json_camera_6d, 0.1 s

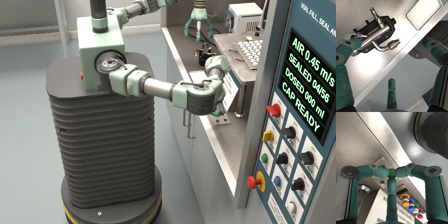R 191 6 1674, -1 79 62, -59 -51 63, 14, tips 0 -16 132, 13 7 132, -12 7 132. L 157 -393 2027, -3 91 42, -7 41 -91, 121, tips 0 68 147, 59 -34 147, -59 -34 147. Base. Camera 1093, 1 -78 -62
{"right": {"position": [0.191, 0.006, 1.674], "rotation": [-0.810, 0.355, -0.467, -0.586, -0.505, 0.633], "gripper": 0.014, "thumb": [0.000, -0.016, 0.132], "index": [0.013, 0.007, 0.132], "middle": [-0.012, 0.007, 0.132]}, "left": {"position": [0.157, -0.393, 2.027], "rotation": [0.997, 0.055, -0.052, -0.071, 0.414, -0.908], "gripper": 0.121, "thumb": [0.000, 0.068, 0.147], "index": [0.059, -0.034, 0.147], "middle": [-0.059, -0.034, 0.147]}, "base": [0.000, 0.000, 0.000]}

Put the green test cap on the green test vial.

{"right": {"position": [0.206, 0.001, 1.674], "rotation": [-0.899, 0.261, -0.351, -0.437, -0.559, 0.705], "gripper": 0.000, "thumb": [0.000, -0.013, 0.130], "index": [0.010, 0.005, 0.129], "middle": [-0.009, 0.005, 0.129]}, "left": {"position": [0.157, -0.393, 2.027], "rotation": [0.997, 0.055, -0.052, -0.071, 0.414, -0.908], "gripper": 0.120, "thumb": [0.000, 0.069, 0.146], "index": [0.059, -0.033, 0.147], "middle": [-0.059, -0.035, 0.147]}, "base": [0.000, 0.000, 0.000]}
